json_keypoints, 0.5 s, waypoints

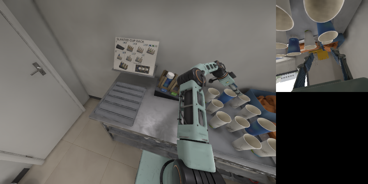R 673 -405 1081, 2 -84 -54, 100 2 0, 71. Base. Head 17 47. Camera -4 158 1571, 65 20 -73, 29 -96 0
{"arm": {"points": [670.4, -304.6, 1145.7, 627.0, -406.5, 1080.8, 718.1, -404.4, 1080.4]}, "base": [0.0, 0.0, 0.000], "head": [0.297, 0.819]}

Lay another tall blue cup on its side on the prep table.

{"arm": {"points": [670.4, -316.0, 1090.9, 651.0, -417.5, 1025.9, 695.8, -416.0, 1025.7]}, "base": [0.1, 0.0, 0.000]}
